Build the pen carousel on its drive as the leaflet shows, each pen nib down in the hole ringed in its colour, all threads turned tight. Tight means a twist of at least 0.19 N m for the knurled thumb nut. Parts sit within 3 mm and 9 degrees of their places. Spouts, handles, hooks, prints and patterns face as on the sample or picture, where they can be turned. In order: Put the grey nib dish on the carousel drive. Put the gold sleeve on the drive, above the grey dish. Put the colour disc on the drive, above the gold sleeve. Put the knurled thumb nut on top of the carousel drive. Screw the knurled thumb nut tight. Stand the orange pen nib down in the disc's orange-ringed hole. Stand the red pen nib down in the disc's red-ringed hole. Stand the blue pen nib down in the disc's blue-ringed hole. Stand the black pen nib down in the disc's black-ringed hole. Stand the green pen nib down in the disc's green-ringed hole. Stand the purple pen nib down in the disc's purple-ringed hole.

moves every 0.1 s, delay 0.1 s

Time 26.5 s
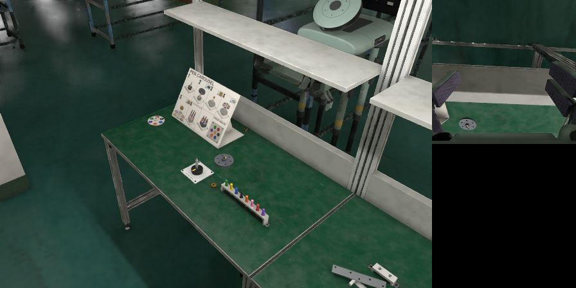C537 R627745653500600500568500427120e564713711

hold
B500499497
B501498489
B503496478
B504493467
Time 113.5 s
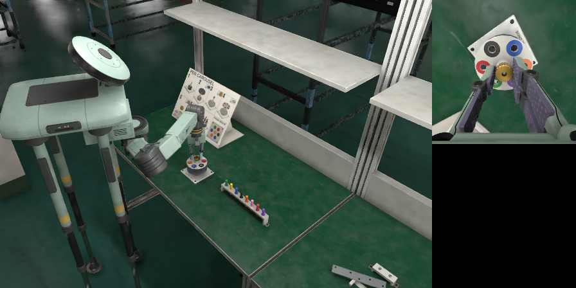C537 R476781593500600500401500488026e438720511

R500500501500502500500
hold
hold
R500500500500502500512
hold
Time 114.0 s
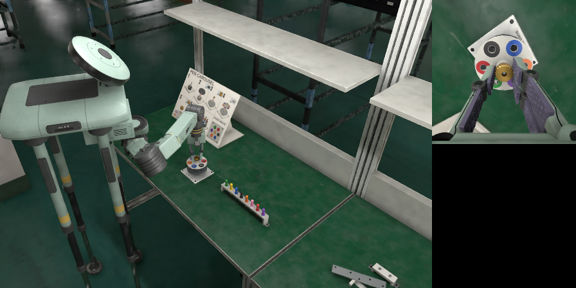C537 R476781593500600500401500488026e439720511

hold
hold
hold
hold
hold
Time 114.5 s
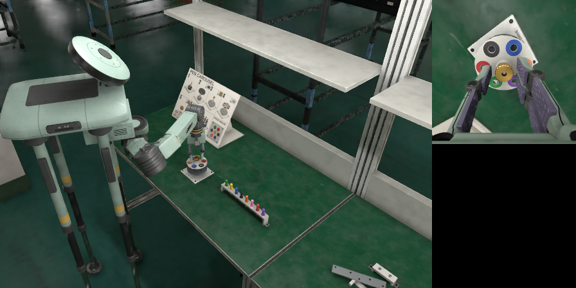C537 R476781593500600500401500490038e438720511

hold
R500493500
R501487500e500499501
R502485498500499500500
R505487495500498500482
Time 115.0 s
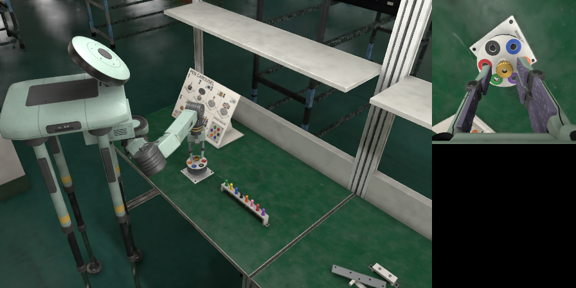C537 R476777593500600500401500490038e438719511

R513490487500495500500
R521494478500492500500
R529497470500491500500
R534499464500491500500
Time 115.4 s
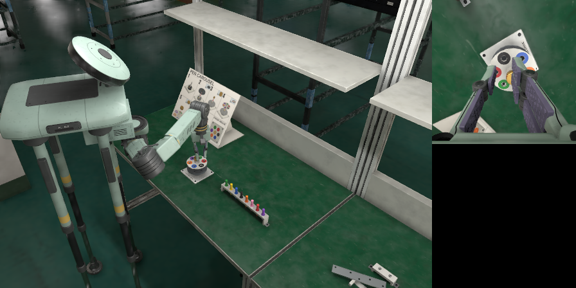C537 R483773586500600500402500481020e437722509

R535502462499491500500
R536503462499490499500e502518494
R538504461499490499500
R538506460500490500500
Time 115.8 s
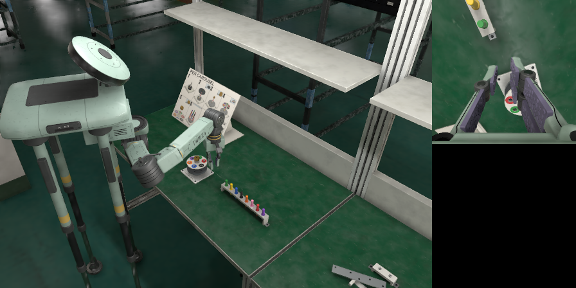C537 R499774569500600501406500467020e436729506

R537507462500491499500e502497502
R537507462499491499500e503493503
R537505461499491499500
R537506461499490499500
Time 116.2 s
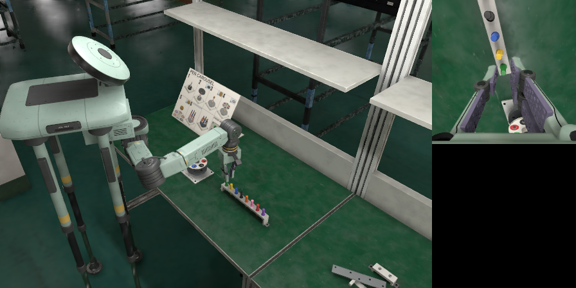C537 R517777550499600501412499453020e440732507

R535507464499490499500
R532506467499491499500
R525505475499492499500
R516504484499494499500
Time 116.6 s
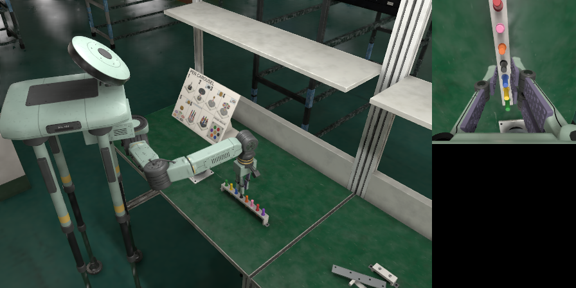C537 R529779537499600501418499442020e445735508

R508502492
hold
R501500501500499499500
hold
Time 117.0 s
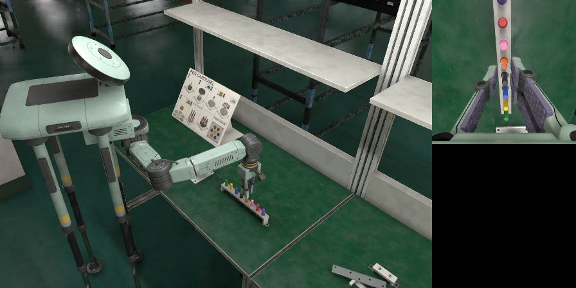C537 R532780534499600500421500439020e447735509

hold
R500504500
R500509500
R500513500
